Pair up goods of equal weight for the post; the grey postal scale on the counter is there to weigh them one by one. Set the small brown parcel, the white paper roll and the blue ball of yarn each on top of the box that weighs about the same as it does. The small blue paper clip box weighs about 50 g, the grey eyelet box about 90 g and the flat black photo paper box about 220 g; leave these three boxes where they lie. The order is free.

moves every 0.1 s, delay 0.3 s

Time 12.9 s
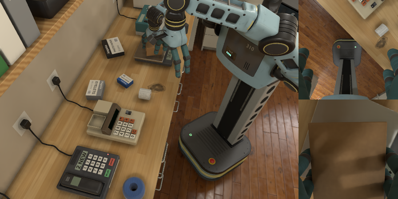C552 R501706522496597525599500517095t518445631i519556632m481558632r481442632e560648560 L517628394500600500449500586112t519566631i519434631m481434631r481566631e589596383

R444498515500484501500
R444499515500483502500
R444500515500483502500
R444501514501483502500
R445503514501484502500
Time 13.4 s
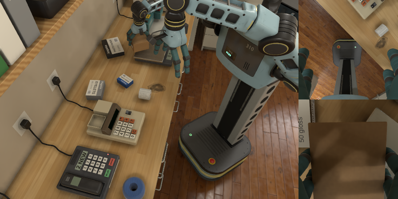C552 R476704529491597523592499540095t518445631i519556632m481558632r481442632e547647555 L516628394500600500449500586112t519566631i519434631m481434631r481566631e589596383

R446504514501484502500
R452505513501486502500
R459505511501487501500
R466503509501490501500
R473500507500491502500
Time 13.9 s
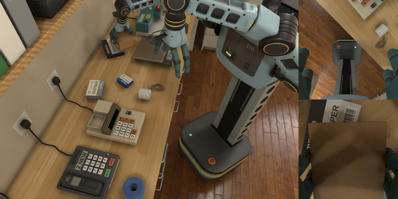C552 R451706535485597520579499562095t518445631i519556632m481558632r481442632e533646547 L516628394500600500449500586112t519566631i519434631m481434631r481566631e589596383

R484499504
R494499502
hold
hold
hold
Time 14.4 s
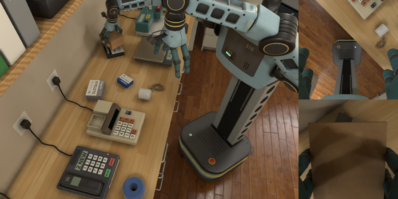C552 R440708538482597518571500570095t518445631i519556632m481558632r481442632e526647540 L516628394500600500449500586112t519566631i519434631m481434631r481566631e589596383

R501504500
R501511500
R501513500
R502511500
R502506499
R502502499t500508502i500487502m500490502r500509502
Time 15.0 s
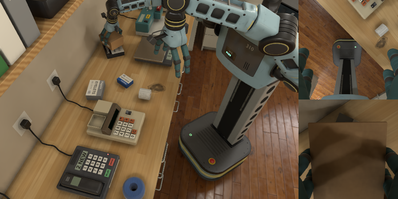C552 R439711538482597518571500570095t518445631i519556632m481558632r481442632e525647540 L516628394500600500449500586112t519566631i519434631m481434631r481566631e589596383

Rt500503501i500496501m500497501r500503501
Rt500499500i500501500m500501500r500499500
Rt500497500i500503500m500503500r500497500
Rt500495500i500504501m500504500r500496500
R502499500500500500500t500482495i500517495m500516493r500483493
